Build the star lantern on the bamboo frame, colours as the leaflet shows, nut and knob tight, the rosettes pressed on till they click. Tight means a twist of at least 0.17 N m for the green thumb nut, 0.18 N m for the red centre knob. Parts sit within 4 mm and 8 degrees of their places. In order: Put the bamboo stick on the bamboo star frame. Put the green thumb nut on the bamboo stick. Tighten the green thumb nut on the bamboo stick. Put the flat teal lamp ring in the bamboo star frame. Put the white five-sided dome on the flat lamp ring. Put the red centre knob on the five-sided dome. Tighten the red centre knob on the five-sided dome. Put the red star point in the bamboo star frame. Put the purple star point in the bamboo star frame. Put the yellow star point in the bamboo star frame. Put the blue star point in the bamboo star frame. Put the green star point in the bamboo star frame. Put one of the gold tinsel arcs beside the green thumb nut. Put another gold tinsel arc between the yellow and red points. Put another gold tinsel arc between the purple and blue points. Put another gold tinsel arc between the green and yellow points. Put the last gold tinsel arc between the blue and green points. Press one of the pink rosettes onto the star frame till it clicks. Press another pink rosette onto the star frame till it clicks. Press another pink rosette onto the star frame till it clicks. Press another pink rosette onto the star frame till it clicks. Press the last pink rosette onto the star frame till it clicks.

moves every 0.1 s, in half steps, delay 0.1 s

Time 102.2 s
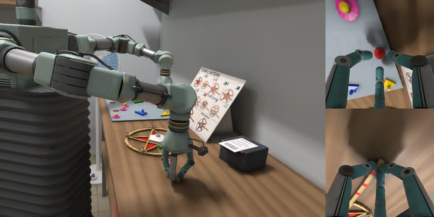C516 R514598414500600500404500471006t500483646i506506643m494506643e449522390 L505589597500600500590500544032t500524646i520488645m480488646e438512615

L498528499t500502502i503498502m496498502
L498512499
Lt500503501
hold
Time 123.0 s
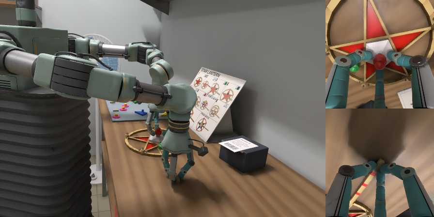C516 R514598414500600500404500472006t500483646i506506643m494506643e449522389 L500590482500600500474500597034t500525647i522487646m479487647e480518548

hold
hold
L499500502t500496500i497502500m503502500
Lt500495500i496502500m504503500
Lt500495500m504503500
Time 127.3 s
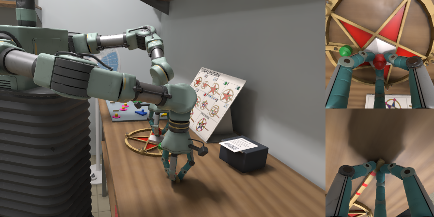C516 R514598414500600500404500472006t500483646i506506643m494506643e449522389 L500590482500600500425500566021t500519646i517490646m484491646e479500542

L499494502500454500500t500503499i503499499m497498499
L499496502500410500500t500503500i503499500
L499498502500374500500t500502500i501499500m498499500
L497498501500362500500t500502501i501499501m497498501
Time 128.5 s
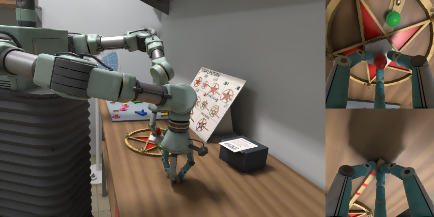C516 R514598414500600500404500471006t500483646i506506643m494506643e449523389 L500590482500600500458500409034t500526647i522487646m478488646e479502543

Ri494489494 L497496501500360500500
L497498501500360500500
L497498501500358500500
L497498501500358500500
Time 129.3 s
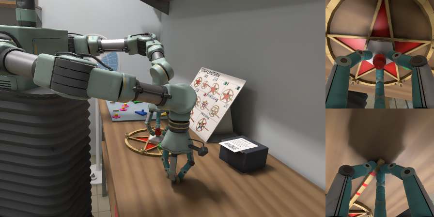C516 R514598414500600500404500472006t500483646i506506643m494506643e449523389 L500590482500600500594500466034t500526647i522487646m478488646e480507546

L497498501500360500500
L499496502500360500500
L499498502500358500500
L499498502500358500500
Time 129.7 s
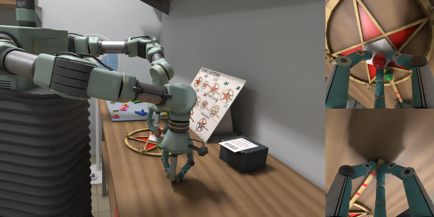C516 R514598414500600500404500472006t500483646i506506643m494506643e449523389 L500590482500600500589500546034t500526647i522487646m478488646e480511547

L497498501500358500500e501520498
L497498501500360500500
L497496501498360499500
L497496501498366499500
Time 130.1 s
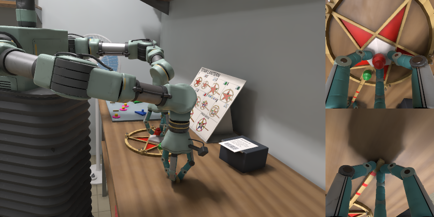C516 R514598414500600500404500472006t500483646i506506643m494506643e449523389 L500590482500600500526500596034t500526647i522487646m478488646e480514548

L497496501500404500500
L497498501500448500500
hold
L497498501
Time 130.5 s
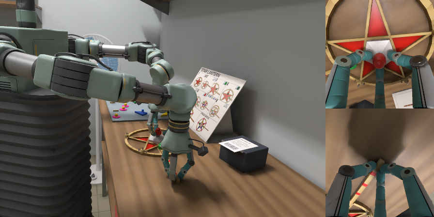C516 R514598414500600500404500472006t500483646i506506643m494506643e449523389 L500590482500600500466500594034t500526647i522487646m478488646e480517548

hold
Lt500496500i497502500m503502500
L497500501t500495500i496502500m504502500
L496500500t500495500i496502500
Lt500496500i496502500m504502500
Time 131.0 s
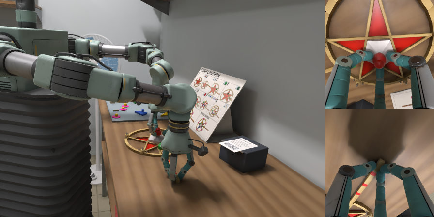C516 R514598414500600500404500472006t500483646i506506643m494506643e449523389 L500590482500600500464500593029t500523647i520489646m480489646e480517549

L496498500500508500500t500494498i492505497m508504497
L497498501500546500500t500487494i483510491m517509491
L497498501500590500500t500483491i479512487m521512487
L497498501500626500500t500486493i483511490m518510490
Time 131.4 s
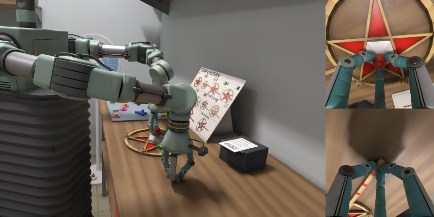C516 R514598414500600500404500472006t500483646i506506643m494506643e449523389 L500590482500600500470500595021t500518646i516490646m484491646e480517548

L497496501500638500500t500488494i485510491m516508491
L497496501500642500500t500489495m516507492
L497496501501642498500i486510491
L497496501501642498500i486510492m515506492
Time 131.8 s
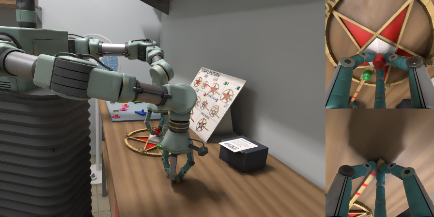C516 R514598414500600500404500471006t500483646i506506643m494506643e449523389 L500590482500600500544500590020t500518645i515490646m484492645e480514548

L497496501501642498500
L497496501500642500500
L497498501500642500500t500489495i487510492
L499496502500642500500
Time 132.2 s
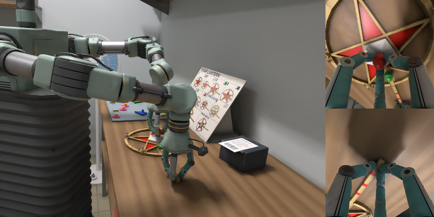C516 R514598414500600500404500471006t500483646i506506643m494506643e449523389 L500590482500600500596500528020t500518646i516490646m484492645e480510546

L499496502501642498500m515506493
L499496502500640500500
L497498501500642500500
L497496501500642500500
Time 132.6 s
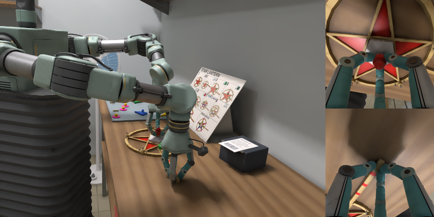C516 R514598414500600500404500471006t500483646i506506643m494506643e449523389 L500590482500600500586500448020t500518646i516491646m484492645e480507545

L497496501501642498500
L497496501501642498500
L497498501500642500500
L497496501500642500500
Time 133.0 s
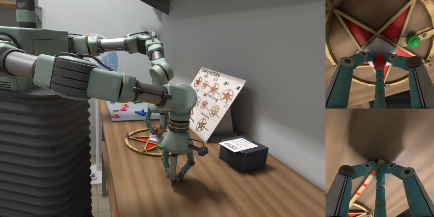C516 R514598414500600500404500472006t500483646i506506643m494506643e449523389 L500590482500600500520500402020t500518646i516491646m485492645e480505544

L497496501500640500500
L497496501500642500500
L497496501500642500500
L497496501500642500500
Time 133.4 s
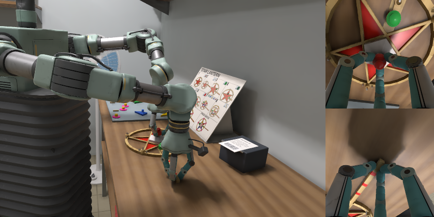C516 R514598413500600500404500472006t500483646i506506643m494506643e449523389 L500590482500600500442500419020t500518646i516491646m485491646e479503543

L497498501500642500500
L497498501500642500500
L497496501500642500500t500490495m514505493
L497496501500642500500
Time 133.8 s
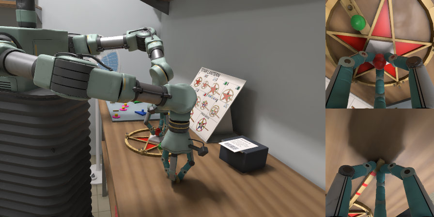C516 R514598413500600500404500472006t500483646i506506643m494506643e449523389 L500590482500600500401500488020t500518646i516491646m485491646e479501543

L497496501500634500500
L498496499500596500500
hold
L497496501500516500500t500489495m515506492
